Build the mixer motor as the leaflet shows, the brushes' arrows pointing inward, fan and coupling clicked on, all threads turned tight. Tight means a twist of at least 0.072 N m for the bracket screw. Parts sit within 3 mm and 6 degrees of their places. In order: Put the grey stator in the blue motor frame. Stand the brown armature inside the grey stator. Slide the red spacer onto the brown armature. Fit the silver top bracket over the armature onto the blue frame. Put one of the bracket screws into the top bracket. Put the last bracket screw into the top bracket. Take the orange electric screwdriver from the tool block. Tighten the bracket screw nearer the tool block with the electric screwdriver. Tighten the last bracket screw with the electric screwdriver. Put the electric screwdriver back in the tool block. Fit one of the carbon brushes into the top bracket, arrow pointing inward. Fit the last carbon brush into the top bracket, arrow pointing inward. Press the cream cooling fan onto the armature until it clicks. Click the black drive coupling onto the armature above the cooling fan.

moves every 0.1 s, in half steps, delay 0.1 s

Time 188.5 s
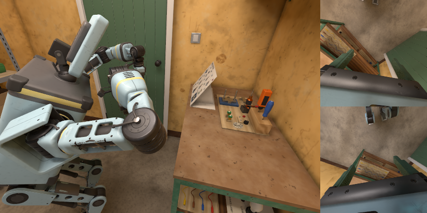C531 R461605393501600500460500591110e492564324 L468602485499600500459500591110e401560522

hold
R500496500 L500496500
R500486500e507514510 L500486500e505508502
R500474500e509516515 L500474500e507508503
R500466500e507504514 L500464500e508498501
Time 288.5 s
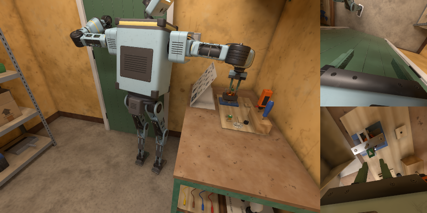C531 R638613497500600500587500450034e595539435 L386563621500600500402500520110e343539565

R457536393498582501500e419494445
R458538395500582500500e419498451
R458540395500582500500e417500458
R460538397500580500500e425494466
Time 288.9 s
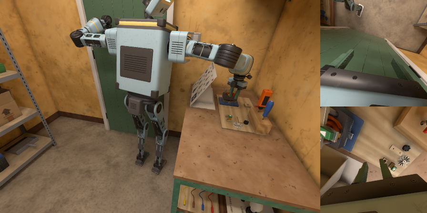C531 R629620473500600500541500409034e577538422 L386562621500600501402500520110e343539565

R461536401501578502500e447464481
R468530417498564501500e474444494
R477522444498544501500e493452504
R488510470500524500500e499472504
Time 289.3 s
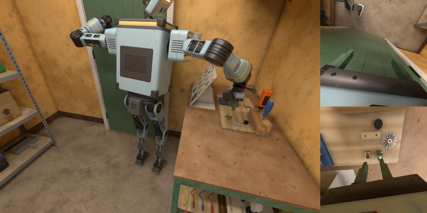C531 R621628452500600500486500401034e565532418 L386563621500600501402500520110e343539565

hold
R499500498
R500500500500500500500
hold
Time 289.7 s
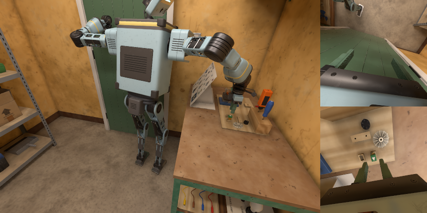C531 R619629448500600500475500403034e564528418 L386562621500600501402500520110e343539565

R500508500e509496504
R502522499e525490510
R502536499500502500500e532498512
R502546499e530516511
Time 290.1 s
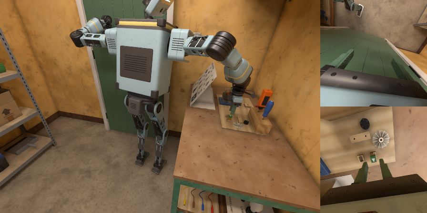C531 R619633448500600500475500403034e567527419 L386562621500600501402500520110e343539565

R502542499500502500500e522520507
R502524499e511514503
R500508500
hold
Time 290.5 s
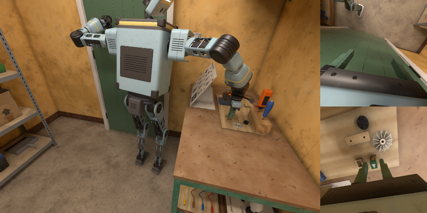C531 R620640448500600500473500404034e572530421 L386562621500600501402500520110e343539565

hold
R500500500500500500466
hold
hold
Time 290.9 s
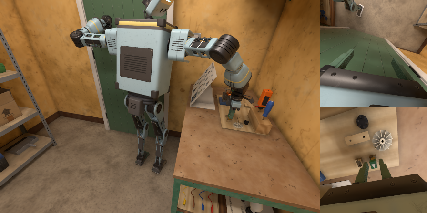C531 R620640448500600500473500404024e572530421 L386562621500600501402500520110e343539565

hold
hold
hold
R500492500
R500482500
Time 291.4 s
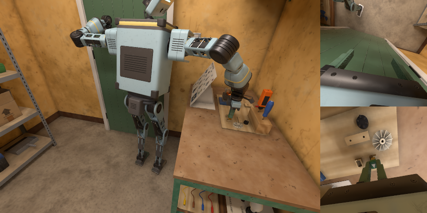C531 R620640448500600500473500404017e572530421 L386562621500600501402500520110e343539565

R500468500
R503456503500498500500
R505448511500492500500e485478498
R510446529500482500500e492480500
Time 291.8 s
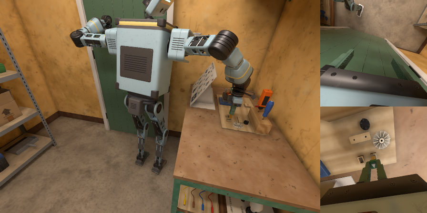C531 R620632448500600500475500403017e569526420 L386562621500600501402500520110e343539565

R519442555500464500500e513482509
R530440581498448501500e534486518
R536438598498438501500e547494523
R538438604501432502500e555502527
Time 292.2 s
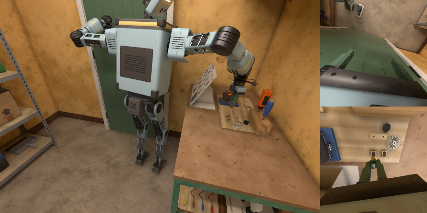C531 R625618462500600499506499400017e571522422 L386563621500600501402500520110e343539565

R540438603502430501500e558506530
R538438604500432500500e561512536
R538438606500432500500e565518541
R540440605500430500500e569522548
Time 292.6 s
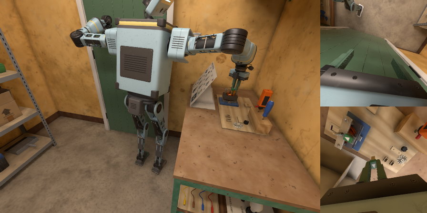C531 R633604486500600499556499417017e584523429 L386562621500600501402500520110e343539565

R541446607502430499500e573528557
R540458605502432499500e574532568
R535486592500440500500e562530564
R528518573500450500500e551528561
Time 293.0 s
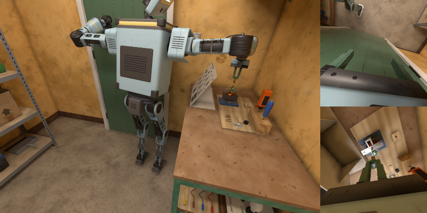C531 R642594509500600500590500456017e600529442 L386563621500600501402500520110e343539565

R518542545501470498500e531522539
R507556517501488498500
R501548502
R499534498500500500500
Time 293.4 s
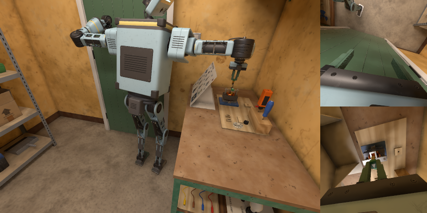C531 R645603517500600500597500475017e608534451 L386562621500600501402500520110e343539565

R499516498
R500504500
hold
hold
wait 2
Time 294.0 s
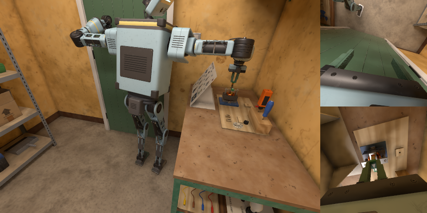C531 R645606517500600500597500475017e608534451 L386562621500600501402500520110e343539565

hold
R498506501
R498510501501502502500
R500512500
R500512500
R500514500
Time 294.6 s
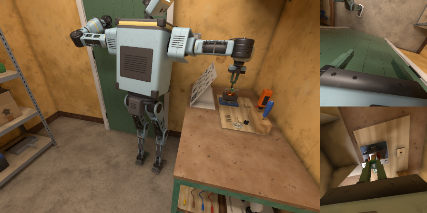C531 R645608517499600500596501474017e608534452 L386562621500600501402500520110e343539565

R500512500
R500506500
hold
hold
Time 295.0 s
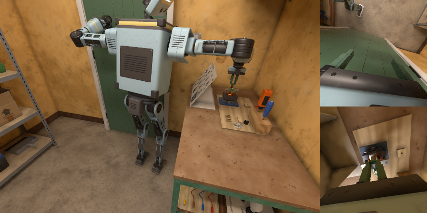C531 R645610517499600500597501474017e609535452 L386562621500600501402500520110e343539565

R500516500
R500532500
R500530500
R500520500
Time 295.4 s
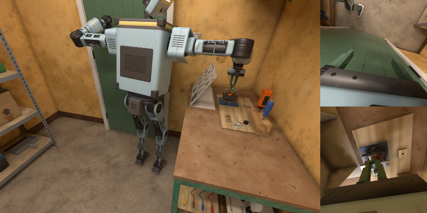C531 R645614517499600500597501474017e609535453 L386562621500600501402500520110e343539565

R500514500
R500510500
hold
hold
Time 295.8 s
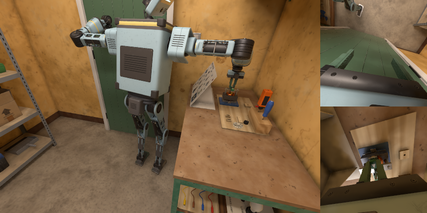C531 R645617517499600500597501474017e610536454 L386562621500600501402500520110e343539565

hold
R500504500500500500514
hold
hold
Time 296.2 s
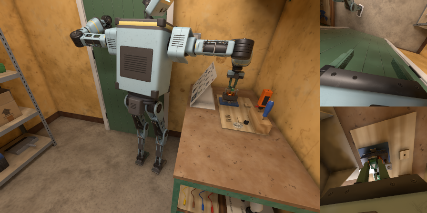C531 R645618517499600500597500474031e610536454 L386563621500600501402500520110e343539565

R500498500
R499492498
R499482496
R497474482500500500540
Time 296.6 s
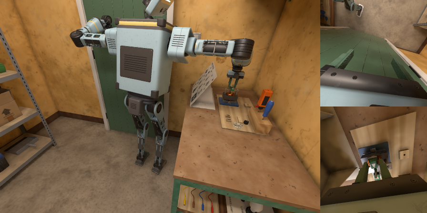C531 R645617517500600500597500474031e610536454 L386562621500600501402500520110e343539565

R491470459500500500540
R486476429500500500540
R481490404e447466440
R478510392e441468439
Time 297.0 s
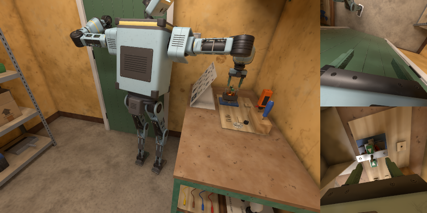C531 R643611505500600500597500474074e604531446 L386562621500600501402500520110e343539565

R478526392e443470447
R478534394e450474457
R478542394e453482465
R480546394e456488468
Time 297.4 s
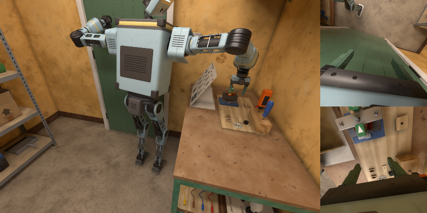C531 R638617481500600500597501474078e592524435 L386562621500600501402500520110e343539565

R480546394e459494471
R480544394499502498500e462498475
R478546394e465504476
R479544398e469510477
